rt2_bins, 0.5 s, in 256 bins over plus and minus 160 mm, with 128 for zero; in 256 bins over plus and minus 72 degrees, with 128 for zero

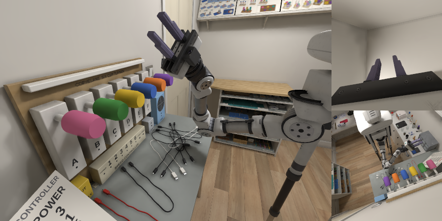R 651 285 1414, 30 73 61, 31 54 -79, 33. Base. Camera 503 604 1391, 36 -83 -43, -92 -39 -2

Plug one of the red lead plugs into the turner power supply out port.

0 135 165 29 75 123 115 178 128 128 128
